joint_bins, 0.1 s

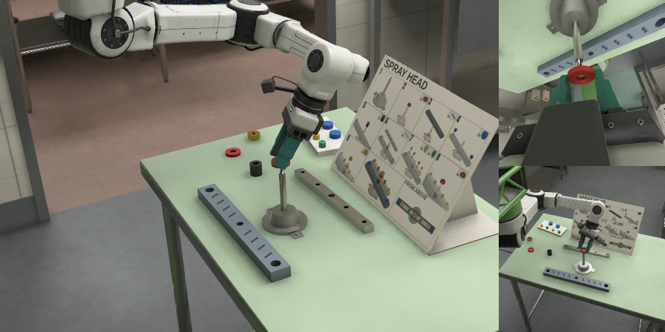R joints -18 78 96 98 -103 -99 -64, 615 -218 165, -45 15 -88, -32 -95 0, 39. Torso joints 493. Base. Camera -1 -1540 935, 34 81 -47, 91 -41 -6

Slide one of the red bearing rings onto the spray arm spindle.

128 127 129 127 130 129 129 76 128 128 128 128
